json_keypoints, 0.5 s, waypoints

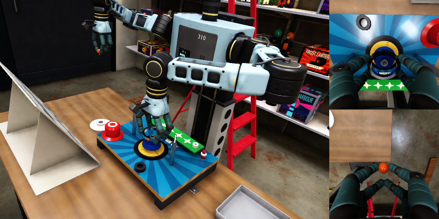R 307 -394 221, 0 0 -100, 0 -100 0, 16, tips 19 -17 131, 19 15 130, -19 6 128, -19 -6 128. L 443 148 115, 0 0 -100, 1 -100 0, 52, tips 19 33 130, 19 -34 131, -19 -34 131, -19 34 131. Base. Camera 850 576 534, -63 -60 -49, -73 68 10
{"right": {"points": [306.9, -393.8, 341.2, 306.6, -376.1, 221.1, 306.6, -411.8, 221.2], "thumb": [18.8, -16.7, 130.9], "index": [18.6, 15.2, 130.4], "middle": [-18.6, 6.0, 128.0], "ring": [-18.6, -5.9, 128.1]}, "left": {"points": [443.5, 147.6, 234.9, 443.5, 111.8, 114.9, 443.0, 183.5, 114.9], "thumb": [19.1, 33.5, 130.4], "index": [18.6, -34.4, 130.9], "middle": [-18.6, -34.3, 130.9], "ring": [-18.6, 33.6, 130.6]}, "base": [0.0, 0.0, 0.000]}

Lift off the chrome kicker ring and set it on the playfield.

{"right": {"points": [306.8, -393.7, 341.2, 306.5, -383.8, 221.2, 306.5, -404.0, 221.2], "thumb": [18.7, -6.9, 127.2], "index": [14.6, 0.0, 123.9], "middle": [-18.6, -0.9, 124.6], "ring": [-18.6, 0.9, 124.8]}, "left": {"points": [458.6, 179.4, 297.0, 458.6, 151.1, 177.0, 458.2, 208.1, 177.1], "thumb": [18.4, 20.6, 127.7], "index": [18.6, -12.4, 125.9], "middle": [-18.6, -12.4, 126.0], "ring": [-18.6, 12.7, 125.8]}, "base": [-0.1, 0.1, 0.000]}
